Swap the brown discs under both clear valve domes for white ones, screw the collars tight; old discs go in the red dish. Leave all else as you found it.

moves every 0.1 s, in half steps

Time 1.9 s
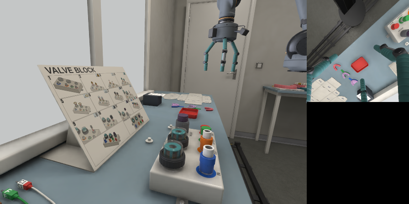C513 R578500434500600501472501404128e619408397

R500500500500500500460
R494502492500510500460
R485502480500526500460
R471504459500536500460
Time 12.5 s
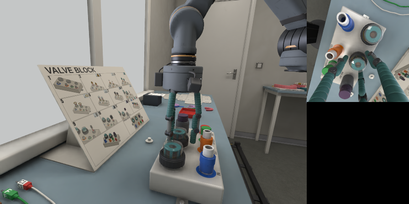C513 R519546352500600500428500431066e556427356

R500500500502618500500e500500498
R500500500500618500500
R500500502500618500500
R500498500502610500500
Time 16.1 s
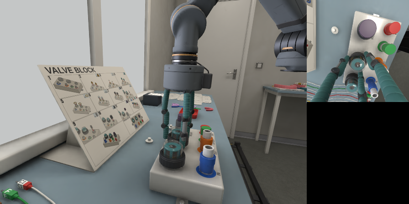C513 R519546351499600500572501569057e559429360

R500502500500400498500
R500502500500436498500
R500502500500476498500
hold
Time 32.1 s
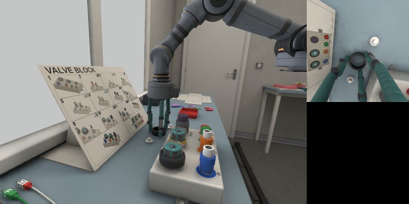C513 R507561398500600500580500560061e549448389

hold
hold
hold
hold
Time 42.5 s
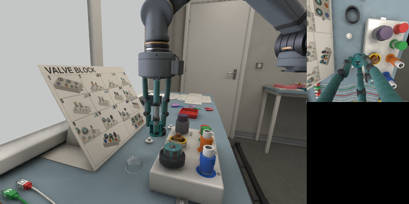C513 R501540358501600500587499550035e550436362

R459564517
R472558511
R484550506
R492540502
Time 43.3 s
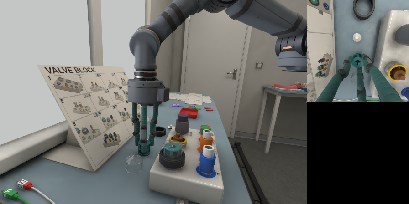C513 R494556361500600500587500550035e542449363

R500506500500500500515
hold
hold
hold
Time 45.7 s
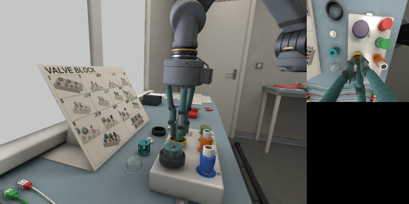C513 R519543351499600500587501550019e559428359

R500502500
R500498500500500498491
R500498500500500498491
R500498500500500500489
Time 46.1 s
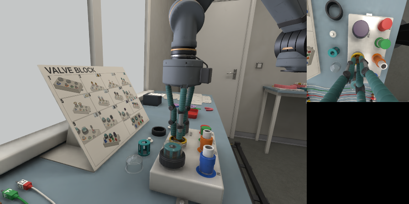C513 R519543351500600500587500550012e559428359

hold
hold
hold
R498498500
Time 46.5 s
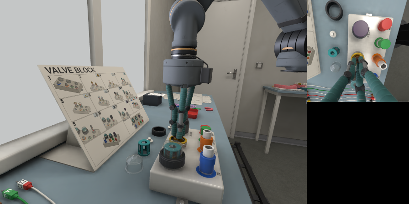C513 R519543351500600500587500550011e559428359

R498482500500506500500
R500464504500512500500
R507452524500520500500
R517450549500524500500
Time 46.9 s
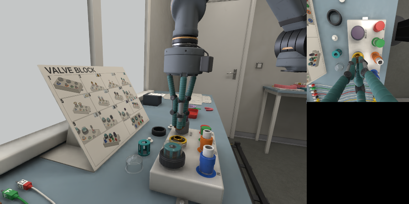C513 R520535355500600500592500540011e563424361

R524458577500526500500
R529468595500526498500
R531480605500526498500
R531488605500526500500
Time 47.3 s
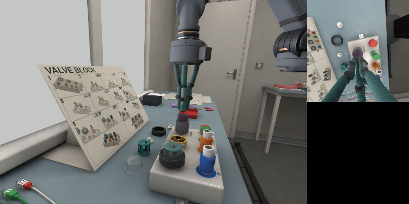C513 R526528375500600500598500522011e571419373

R533496605500526500500
R533500607500526498500
R533504609502524498500
R533506607502524500500
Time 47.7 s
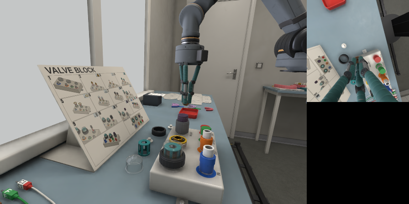C513 R533529398500600500600500503011e577418386

R533508605502526500500
R533508607500526500500
R531512607500526500500
R531516605502526500500
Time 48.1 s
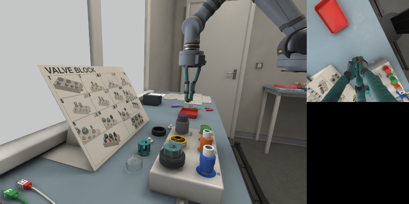C513 R540531421500600499599500483011e580420399

R531518605502526500500
R531520605502526500500
R531522605502526500500
R531526605502526500500
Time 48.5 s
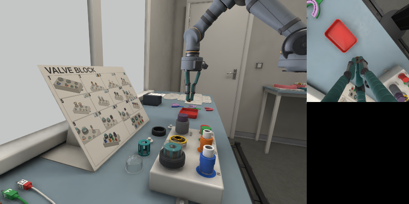C513 R547535444500600499594499465011e583426413

R531532603502526500500
R531536601502524502500
R527542591502518502500
R524546579502514500500
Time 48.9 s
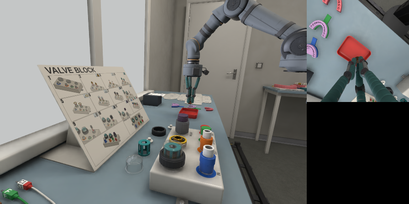C513 R554544464500600499587499450011e585435427

R514554554502508500500
R509558534
R504554514
R500546504
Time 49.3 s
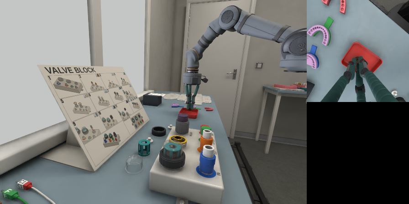C513 R556555471500600499585499448011e584445435

R498536498
R498524498
R500512498
hold
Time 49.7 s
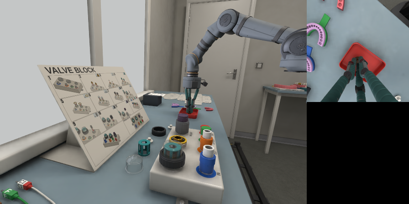C513 R555559471500600500586500448011e583448436

hold
hold
R500502500500500500512
hold
R500502500
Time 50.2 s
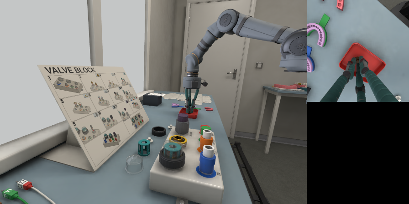C513 R556559471500600500585500448017e583448436

hold
hold
hold
R500494500
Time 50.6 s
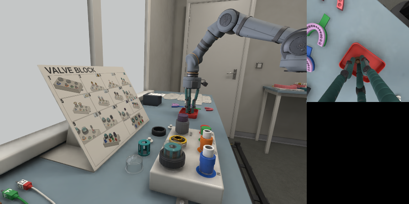C513 R556559471500600500585500448023e583448436

R500478500
R496460496500500500509
R490450484
R475452461
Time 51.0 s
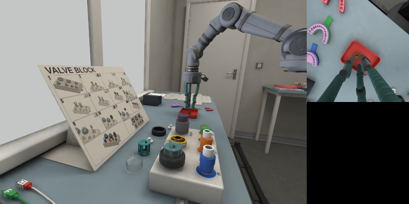C513 R554551468499600500585501448031e584443433

R460462437
R450474418
R447482410
R447488406
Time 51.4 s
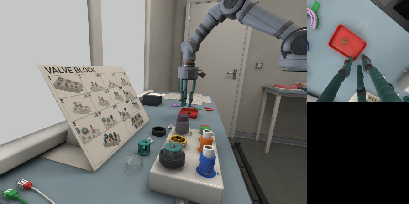C513 R543545451499600500585501448032e579436422

R445492408
R445496406e466492447
R445500408e466496449
R447508408e460502449
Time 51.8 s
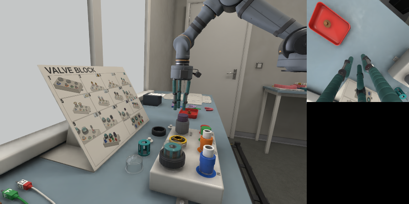C513 R532545431500600500585500448032e571433410

R445514408e456506447
R450524416e455514453
R460532433500500500500e461520463
R473536455500500500500
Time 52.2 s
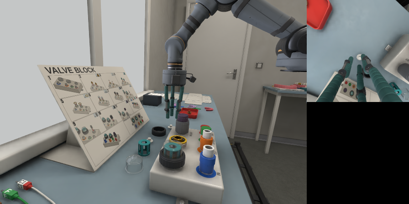C513 R522551414500600500585500448032e562436400

R487538478
R496530494
R500514500
hold
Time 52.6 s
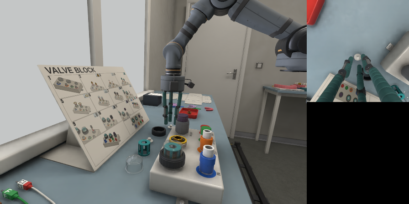C513 R521556413500600500585500448032e558440399

hold
hold
R502508502
R504514502
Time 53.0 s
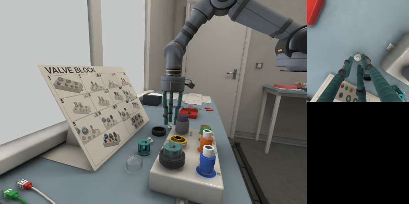C513 R521557413500600500586500448032e558440399

R506518502
R504516500
R500512500
R498508500
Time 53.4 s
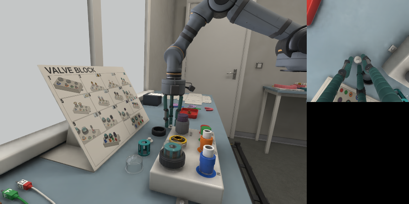C513 R521560413500600500586500448032e557442400

hold
hold
R502500500500500500476
hold
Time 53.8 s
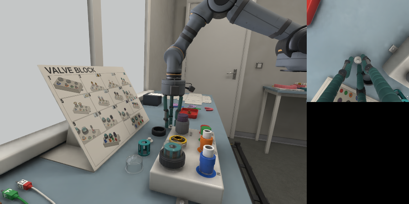C513 R522560413500600500586500448028e557442400

R500500500
hold
hold
hold
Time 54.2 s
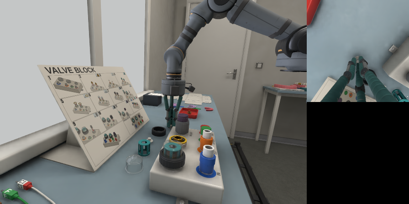C513 R521560413500600500586500448011e557442400

hold
hold
R500498500
R500484500
R500466496
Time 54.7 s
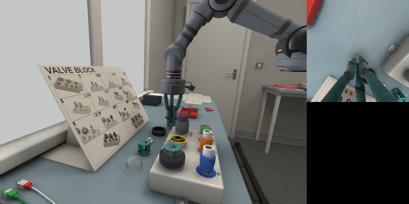C513 R521558413500600500585500448011e558441399

R498442486
R499426472
R497418452
R498422434
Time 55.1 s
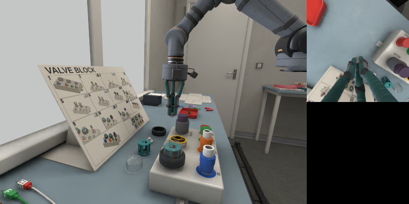C513 R521542406499600500585501448011e563431394

R496434418
R497446410
R495456404
R495466400
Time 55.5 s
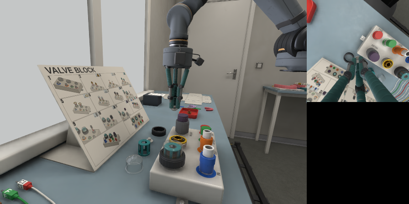C513 R520531386499600500585501448011e567423381

R497478398
R497488400
R497498406
R497506414
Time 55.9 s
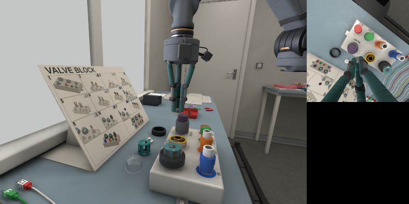C513 R519529365500600500585500448011e567420369

R496518424
R498528438
R497536454500500500500
R499540470
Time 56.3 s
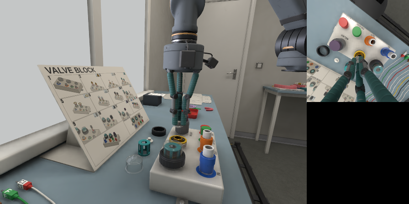C513 R519535353500600500585500448011e563423360

R500538486
R500534496
R500526500
R500520500
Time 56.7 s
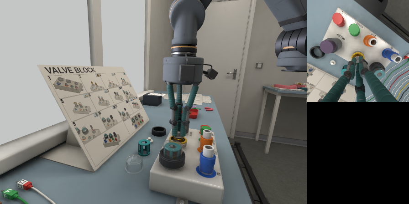C513 R519542351500600500585500448011e559426358

R500510500
hold
hold
R500502500500500500512
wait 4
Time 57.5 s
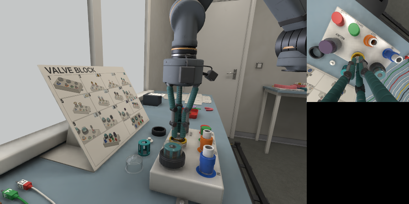C513 R519542351500600500585500448011e559427358

hold
hold
hold
hold
hold
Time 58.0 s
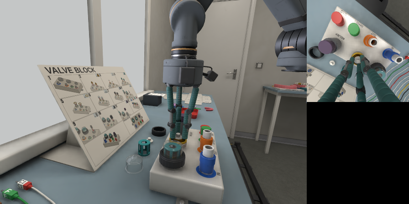C513 R519543351500600500585500448023e559427358

R500492500500490500500
R500478500500476500500
R494466502500464500500
R482460507500460500500
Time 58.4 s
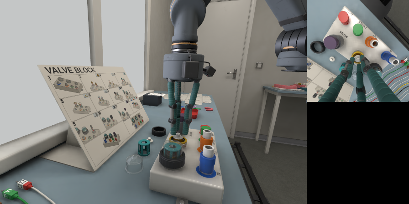C513 R518538351500600500592500462023e561425359

R462472515500460500532
R437494524500462498500
R421518528500462498500
R415538529500460500500
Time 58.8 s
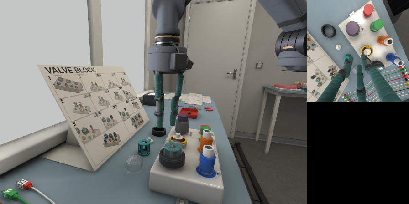C513 R507536356501600500599499490035e555430361

R427550526498460502500
R447556520498460502500
R468554511500460504500
R486546504500460504500
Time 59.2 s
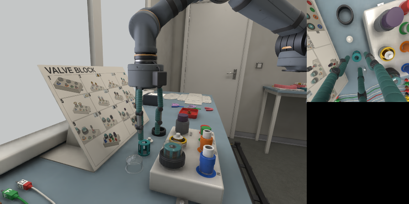C513 R495547361501600500598499520055e544444363

R496530500500470504500
R500512500500486502500
hold
hold
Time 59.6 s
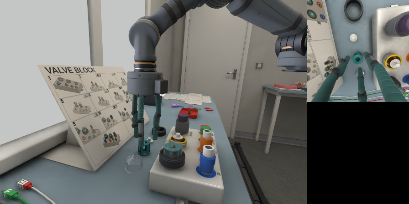C513 R494551361500600500594500533055e543446363

hold
R500510500
R500518500
R500522500
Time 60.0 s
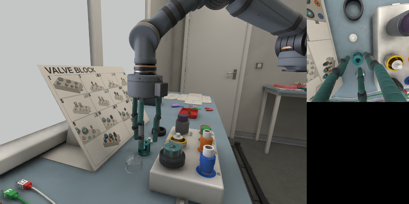C513 R494553361500600500594500533055e543447363

R502522500
R502516500
R500510500
hold
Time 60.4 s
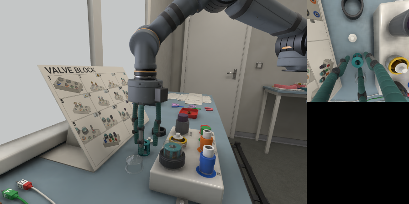C513 R494556361500600500594500533055e542449363

hold
R500500500500500500475
hold
hold
hold
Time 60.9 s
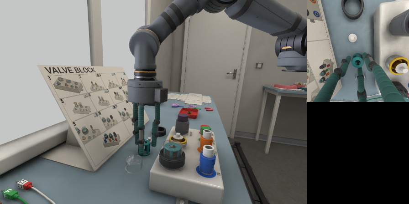C513 R494556361500600500594500533044e542449363

hold
hold
hold
hold
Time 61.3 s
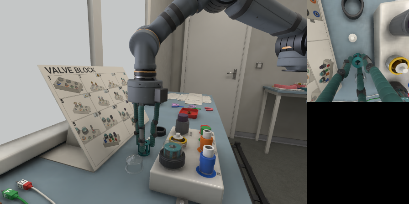C513 R494556360500600500594500533036e542449363

R500496500
R502482500
R506464498
R520440493
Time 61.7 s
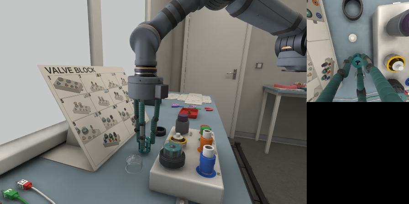C513 R495553360500600500594500533035e543446363

R536424487
R555418480
R565420476
R569432474
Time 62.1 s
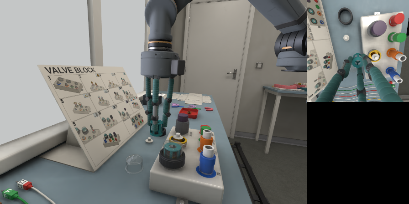C513 R505536357499600500594501533035e555431362

R569450474
R561480478
R547508483
R526534489
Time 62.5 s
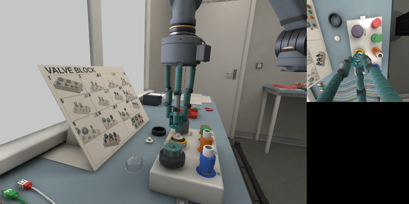C513 R518531352499600500594501533035e564423361

R508548496
R502548500
R500540500
R500528500
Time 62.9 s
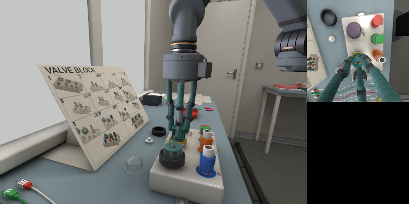C513 R519540352500600500594500533035e560426360

R500520500
R500510500
hold
hold
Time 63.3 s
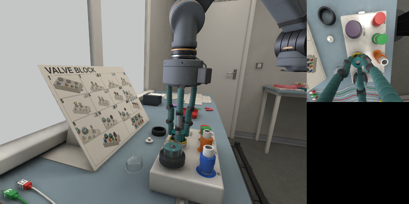C513 R519543351500600499594500533035e559428360

R500502500502500500515
hold
R500502500500500500500
hold
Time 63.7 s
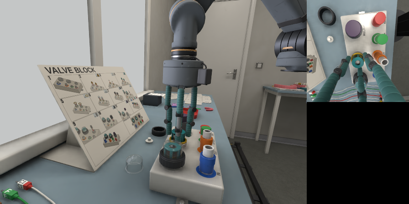C513 R519543351500600500594500533051e559428359

hold
hold
R500492500
R500476500500496500500
R496460498500494500500
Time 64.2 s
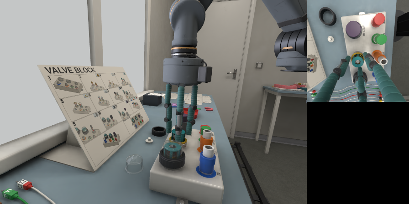C513 R519541352500600500594500534051e560427360

R490448496500492500500
R470452489500492500511
R443466480500492500500
R421490474500492498500
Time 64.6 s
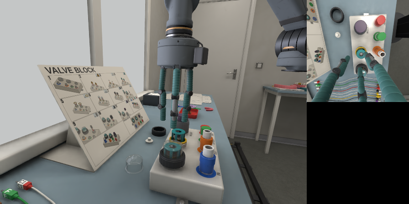C513 R513531349499600500592501539057e561425358

R409514469500492498500
R411538469500492500500
R421558472500492502500
R439570480500492504500
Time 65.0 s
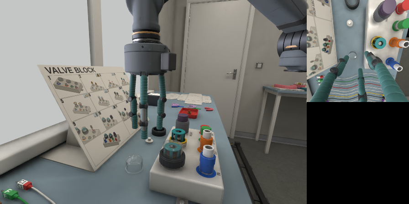C513 R494537343501600500590499545062e546440352

R460574487500492504500
R480566493500492502500
R492552498500494502500
R498532500
